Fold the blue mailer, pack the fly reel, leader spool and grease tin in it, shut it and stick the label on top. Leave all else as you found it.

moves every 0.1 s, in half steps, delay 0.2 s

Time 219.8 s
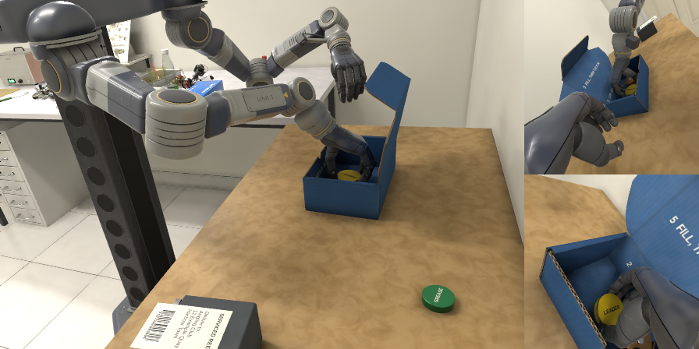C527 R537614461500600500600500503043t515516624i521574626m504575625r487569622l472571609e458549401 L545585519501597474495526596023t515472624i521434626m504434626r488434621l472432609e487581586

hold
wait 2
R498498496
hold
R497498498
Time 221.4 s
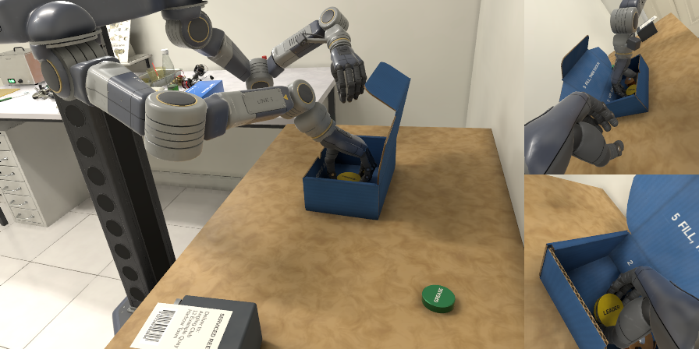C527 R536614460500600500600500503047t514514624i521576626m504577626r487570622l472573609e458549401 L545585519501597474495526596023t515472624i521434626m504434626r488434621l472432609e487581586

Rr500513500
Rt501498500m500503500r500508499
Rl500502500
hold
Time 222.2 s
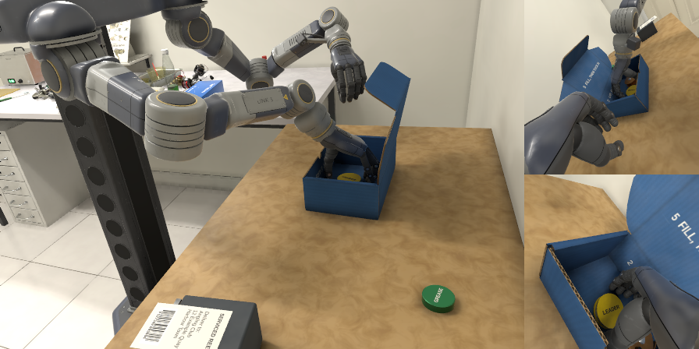C527 R536614460500600500600500503072t515503625i521590626m504591626r487591621l473591609e458549401 L545585519501597474495526596023t515472624i521434626m504434626r488434621l472432609e487581586

R497450501
R497428501
R498414499e504452493
R498408499e505448496
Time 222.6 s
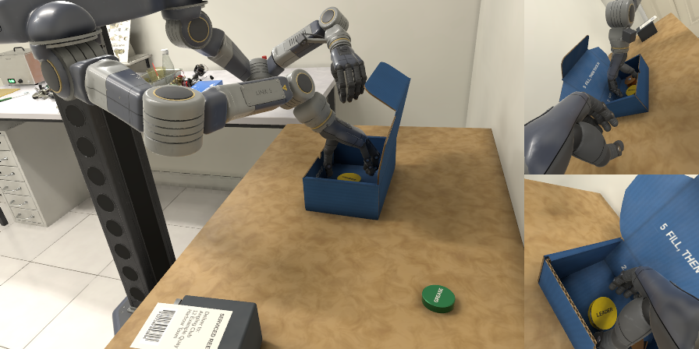C527 R536609460500600500600500503072t515503625i521590626m504590626r487591621l473590609e458547400 L545585519501597474495526596023t515472624i521434626m504434626r488434621l472432609e487581586

R492412493e498454492
R464440466500508500500e470468467
R433472435500514500500e443484447
R424486415500518500500e426490440
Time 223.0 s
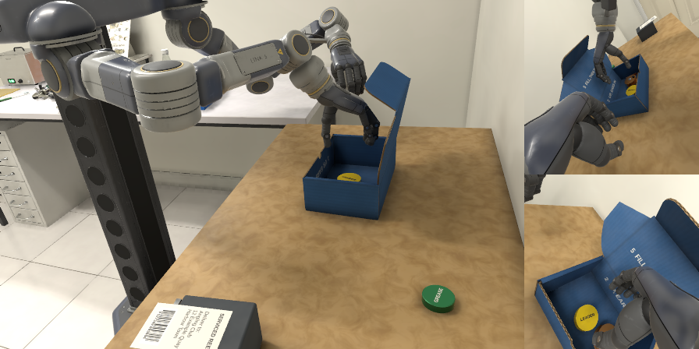C527 R535588459500600500600500503072t515503625i521590626m504590626r487591621l473590609e458537399 L545585519501597474495526596023t515472624i521434626m504434626r488434621l472432609e487581586

R427488406500520500500e416492441
R433492400500520500500e409496446
R442494396502522501500e405498453
R448496388501524503500
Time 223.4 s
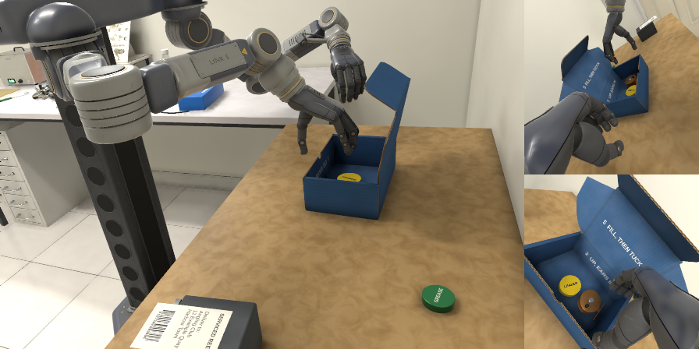C527 R520585441501600500599499489072t515503625i521590626m504590626r487591621l473590609e443534386 L545585519501597474495526596023t515472624i521434626m504434626r488434621l472432609e487581586

R456498379499526502500
R470502366500530500500e420502480
R487506357500532500500e435500489
R504508360499534502500e468506496
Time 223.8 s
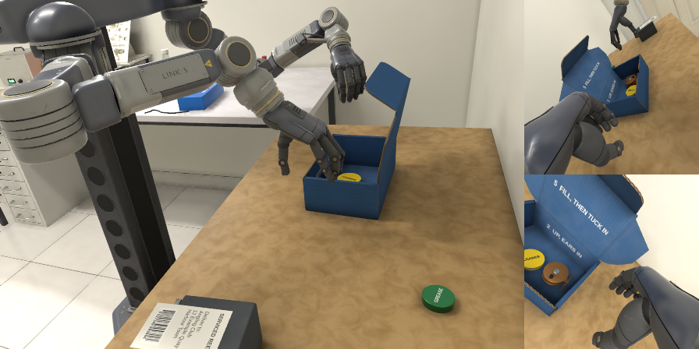C527 R510585415500600500595500470072t515503625i521590626m504590626r487591621l473590609e422534378 L545585519501597474495526596023t515472624i521434626m504434626r488434621l472432609e487581586

R519512373499534502500e494506499
R539522394498528499500e528510504
R564526412498524499500e552512509
R584538425498520499500e581522518
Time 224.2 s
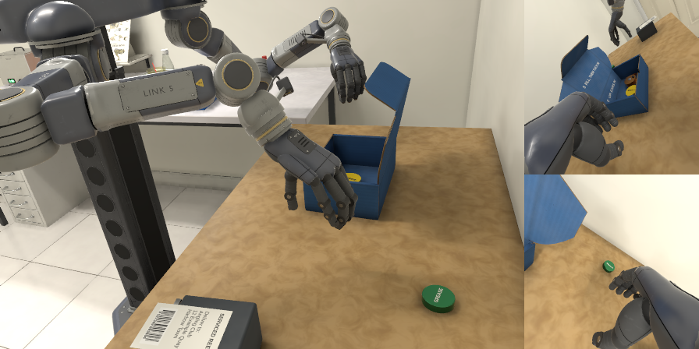C527 R512587386500600501585501447072t515503625i521590626m504590626r487591621l473590609e413535376 L545585519501597474495526596023t515472624i521434626m504434626r488434621l472432609e487581586

R600544433498518499500e598524530
R606542447498514499500e612522542
R605532465498508499500e612518554
R598522482
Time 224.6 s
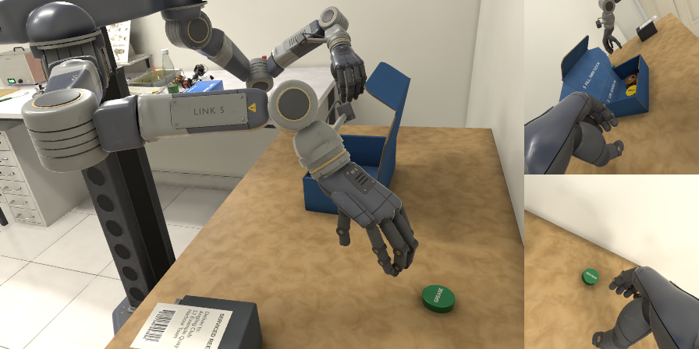C527 R528594371500600501577501437072t515503625i521590626m504590626r487591621l473590609e428539380 L545585519501597474495526596023t515472624i521434626m504434626r488434621l472432609e487581586

R591516494
R565510502
R529504505
hold
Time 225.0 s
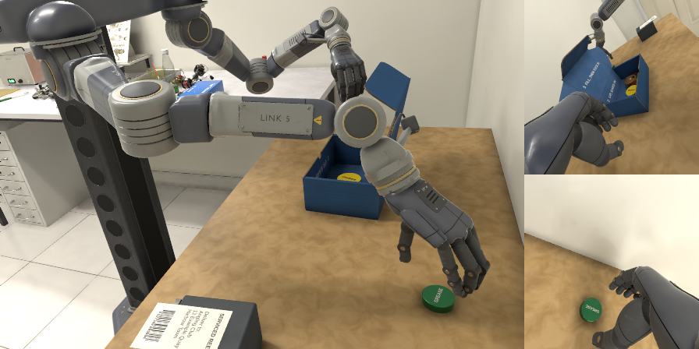C527 R549600364499600501575501434072t515503625i521590626m504590626r487591621l473590609e451542392 L545585519501597474495526596023t515472624i521434626m504434626r488434621l472432609e487581586

hold
R498500503
hold
hold
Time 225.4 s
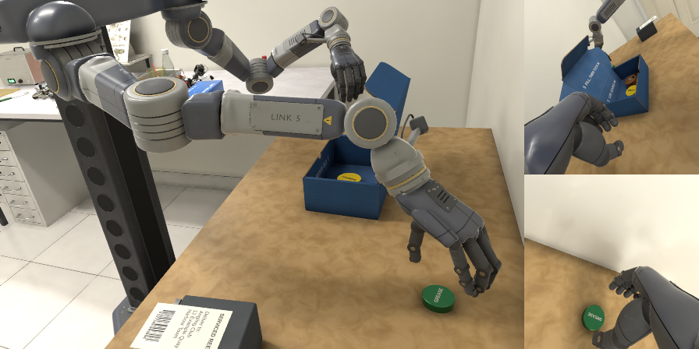C527 R552601365500600500575500434072t515503625i521590626m504590626r487591621l473590609e455543396 L545585519501597474495526596023t515472624i521434626m504434626r488434621l472432609e487581586

R499500506
hold
hold
hold
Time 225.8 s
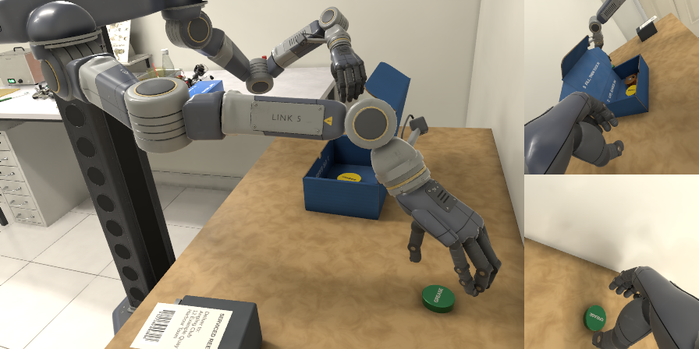C527 R553601366500600500575500434072t515503625i521590626m504590626r487591621l473590609e455543396 L545585519501597474495526596023t515472624i521434626m504434626r488434621l472432609e487581586

R494514503
R491532504
R491542504
R492544502
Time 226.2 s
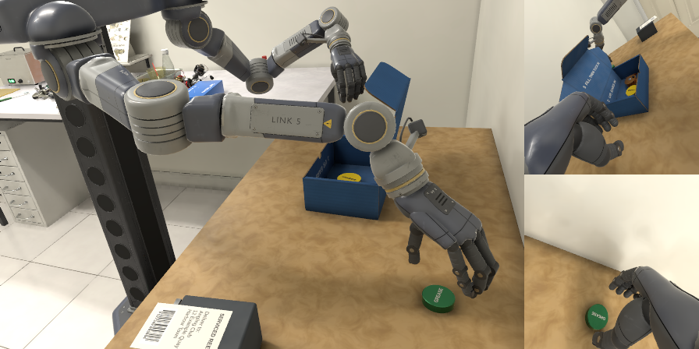C527 R552604366500600500575500434072t515503625i521590626m504590626r487591621l473590609e455544396 L545585519501597474495526596023t515472624i521434626m504434626r488434621l472432609e487581586

R495542502
R497536501
R499520502
hold
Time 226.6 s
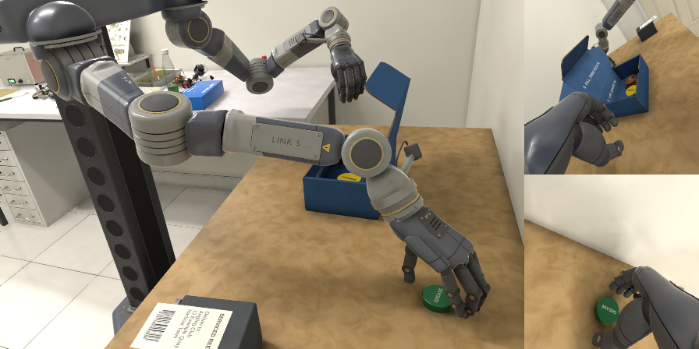C527 R551613366500600500575500434072t515503625i521590626m504590626r487591621l473590609e454549397 L545585519501597474495526596023t515472624i521434626m504434626r488434621l472432609e487581586

hold
Rt500503500i500497500m500496500r500495500l500496500
Rt500504500m500495500r500494500l500495500
Rt500504500i500497500r500494500l499497500
Rt500504500i500496500m500495500r500495500l499501499
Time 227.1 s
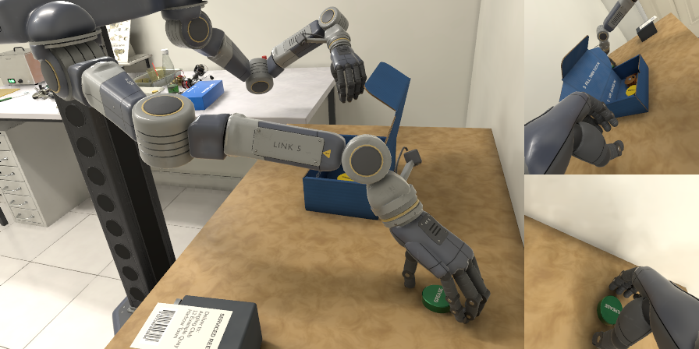C527 R552615366500600500575500434072t515503625i521590626m504590626r487591621l473590609e455550398 L545585519501597474495526596023t515472624i521434626m504434626r488434621l472432609e487581586

Rt500504500m500495500r500495500l499503498
Rt500504500i500496500m500495500r500495500l499503498
Rt500504500i500496500m500495500r500495500l499508498
Rt499504500i500496500m500495500r500495500
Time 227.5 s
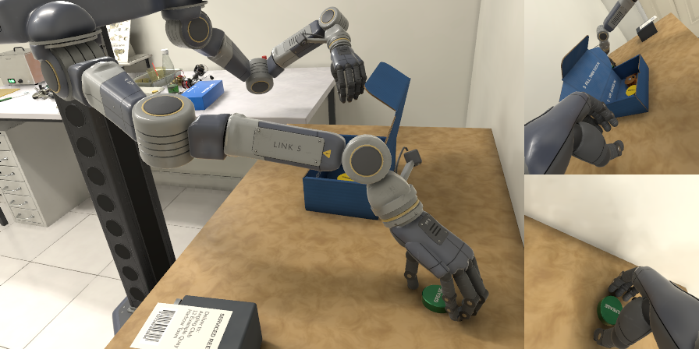C527 R552615366500600500575500434062t515508625i521585626m504586625r487583621l473582611e455550398 L545585519501597474495526596023t515472624i521434626m504434626r488434621l472432609e487581586

Rt499504500i500496500m500495500r500495500
Rt500504500i500495500m500495500r500495500
Rt500504500i500495500m500495500r500495500
Rt500504500i500495500m500495500r500495500
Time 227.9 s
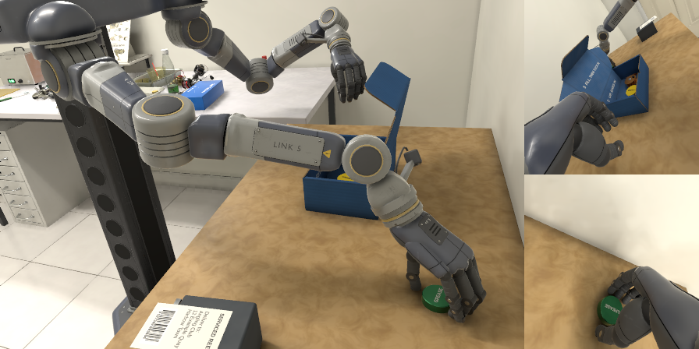C527 R552615366500600500575500434051t515513625i521581626m504579625r487576621l472590609e455550398 L545585519501597474495526596023t515472624i521434626m504434626r488434621l472432609e487581586

Rt500504500i500494500m500495500r500496500
Rt500500499i500494500m500498500r500496500
Rt500499500i500493500m501500500r500496500
Ri500493500r500496500
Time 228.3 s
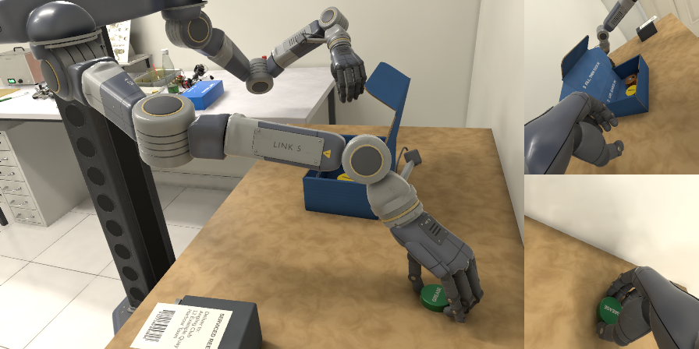C527 R552615366500600500575500434043t515517625i521576626m504574626r487570621l472590609e455550398 L545585519501597474495526596023t515472624i521434626m504434626r488434621l472432609e487581586

Ri500493499r500496500
Rt500504499i500497499m500498499r500499500
Rt501512499i500495499m500497499
Rt501515498i499494499m500496499
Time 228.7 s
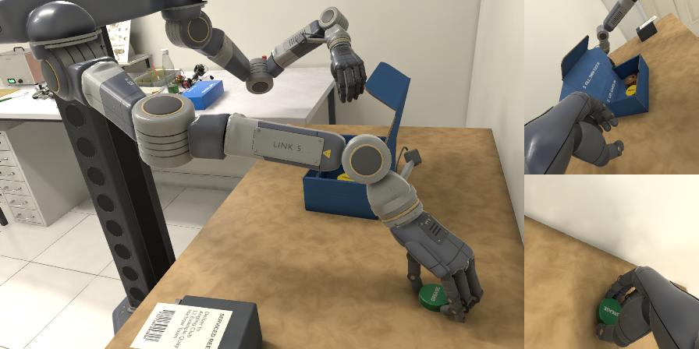C527 R552615366500600500575500434042t515515625i521570626m504574626r487566621l472590609e455550398 L545585519501597474495526596023t515472624i521434626m504434626r488434621l472432609e487581586

Rt501511499i499494499
Rt501512498i499493498
hold
hold
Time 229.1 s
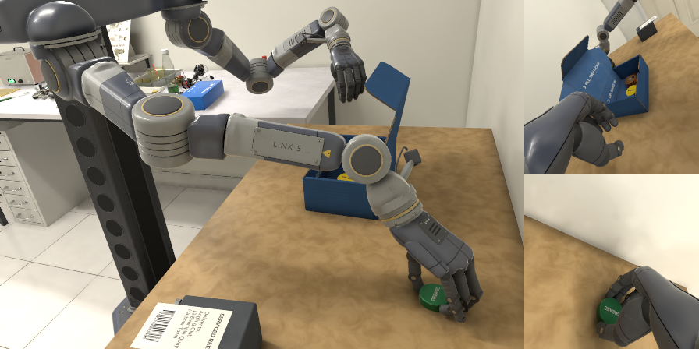C527 R552615366500600500575500434039t515517624i521569626m504573625r487565621l472590609e455550398 L545585519501597474495526596023t515472624i521434626m504434626r488434621l472432609e487581586

R486462504e488476480
R473428508
R444426510i500492498m500496499
R415444516t501514498i500491498
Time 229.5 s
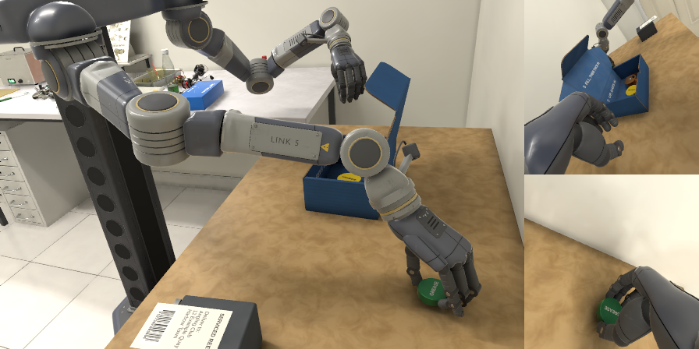C527 R550610367500600500575500434038t515518624i521570625m504573625r487565621l472590609e453548396 L545585519501597474495526596023t515472624i521434626m504434626r488434621l472432609e487581586

R394456521t501516497i500490498m500495499e397476439
R387458530500496500500t501517497e392472448
R388458552502490501500t501518497i499489498m500493499r500499500e398474461
R396456574502482501500e409482474
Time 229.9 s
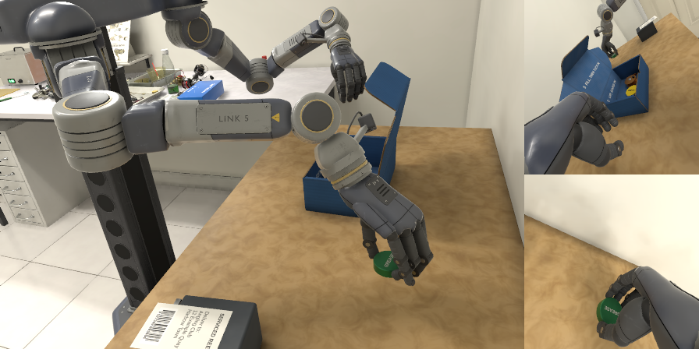C527 R532598371501600500575499434038t515518624i521569626m504573625r487566621l472590609e435541383 L545585519501597474495526596023t515472624i521434626m504434626r488434621l472432609e487581586

R417458591501478503500e431482484
R440466602501478503500e463484493
R473478609502476501500e498490499
R500486613502474501500e532492504
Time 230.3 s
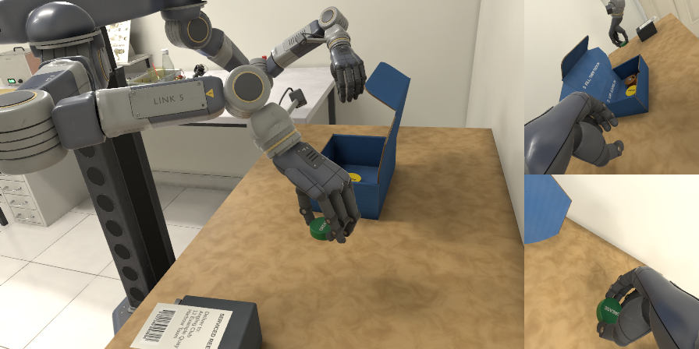C527 R512590387500600499583499445038t515518624i521569626m504573626r487565621l472590609e415537376 L545585519501597474495526596023t515472624i521434626m504434626r488434621l472432609e487581586

R519492625502472501500t501515497i500490497m500494498e562496512
R529492636500472500500t500512498i500492498m500495498e583494519
R535494637500474500500e595498531
R539496635500476500500e603500542
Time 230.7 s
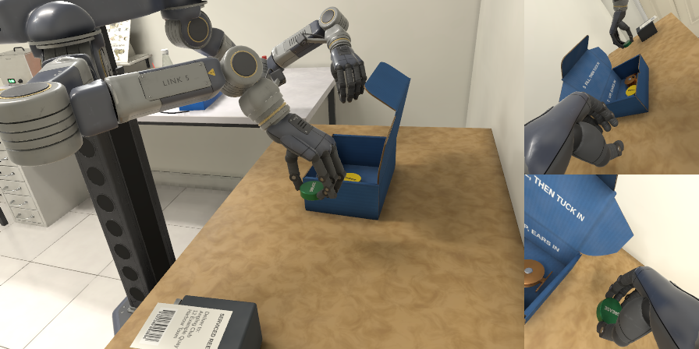C527 R513587413500600500592500462038t515518624i521569626m504572626r487565621l472590609e420535377 L545585519501597474495526596023t515472624i521434626m504434626r488434621l472432609e487581586

R545498627500482500500e606498553
R551502621500488500500e604506564
R560504614503490499500e598504571
R563506607501490498500e587506577
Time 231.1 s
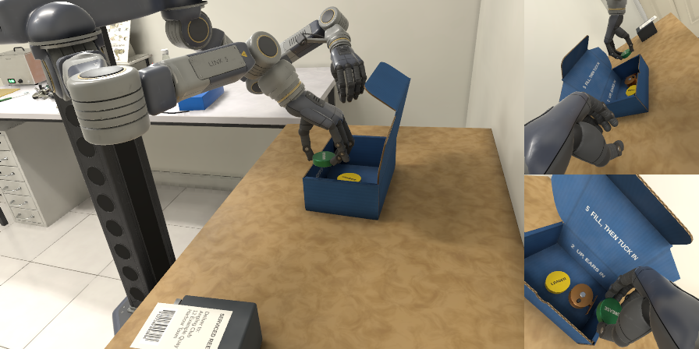C527 R521587438500600499597500476038t515517624i522569626m504572625r487565621l472590609e442534386 L545585519501597474495526596023t515472624i521434626m504434626r488434621l472432609e487581586

R563510595500490500500t501515497i499492498e574510576
R564516582501492498500t501517497i499491498e564508578
R564542561501496498500t501518497i499490498m501494499
R560564541
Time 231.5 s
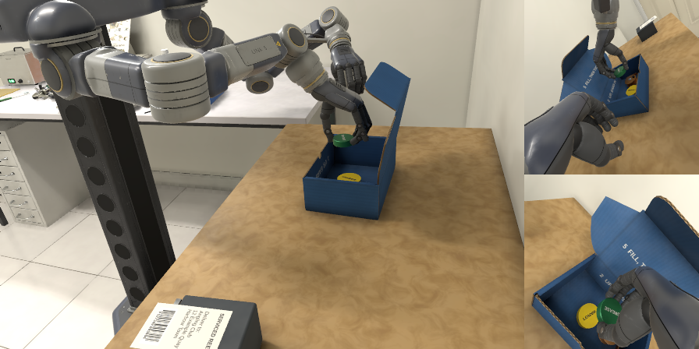C527 R537589464499600500599501484038t515518624i521569626m504572625r487565621l472590609e461535402 L545585519501597474495526596023t515472624i521434626m504434626r488434621l472432609e487580586

R536584518m501494498r500499500
R510590503r500498499e502548517
R498570496e500532509
R498544496
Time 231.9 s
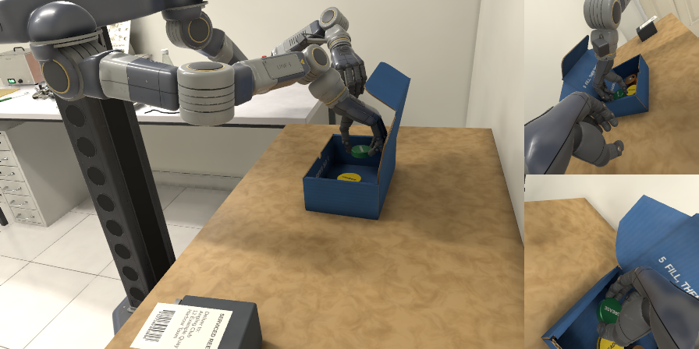C527 R547604472499600500599501485038t515518624i521569626m504573625r487565622l472590609e470542415 L545585519501597474495526596023t515472624i521434626m504434626r488434621l472432609e487581586

R498526496t501515497i500491497r500499500
R497518498t501513498i500492498m500495499r500500501
R499508497
R498502499i499493499r500499500
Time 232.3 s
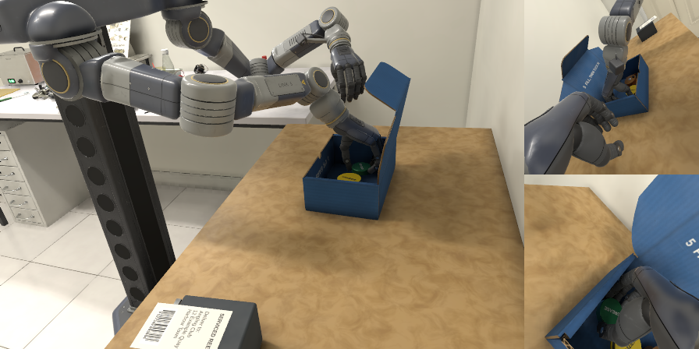C527 R547614472500600500599500485038t515518624i521569626m504572625r487565621l472590609e469548417 L545585519501597474495526596023t515472624i521434626m504434626r488434621l472432609e487581586

Rr500498499
hold
Rt500510499i500494499m500496499r500499500
Rt500503500i500498500m500499500
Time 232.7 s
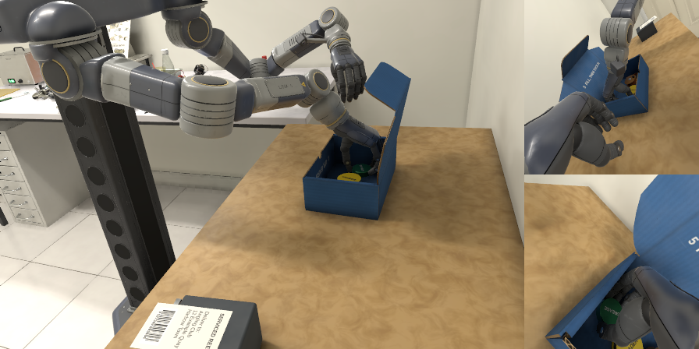C527 R547614472500600500599500485038t515517624i521569626m504572625r487564621l472590609e469548417 L545585519501597474495526596023t515472624i521434626m504434626r488434621l472432609e487581586

Rt500499500i500501500m500501500r500501500l500501500
Rt500498500i500503500m500503500r500503500l500502499
Rt500497500i500504500m500504500r500504500l500503499
Rt500496500i500505500m500505500r500505500l500505498
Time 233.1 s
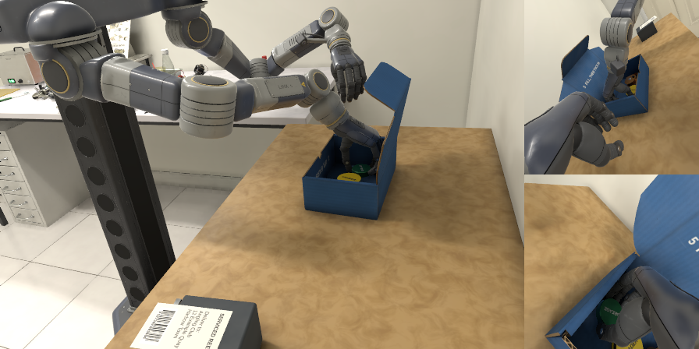C527 R547614472500600500599500485040t515516625i521569626m504573626r487564622l472590609e469548417 L545585519501597474495526596023t515472624i521434626m504434626r488434621l472432609e487581586

Rt500491500i500517500m500510500r500515500l500510496
Rt500495500i500519499l500507497
Ri499518499r500512500l500503499
Ri499508499r500507500l500498501
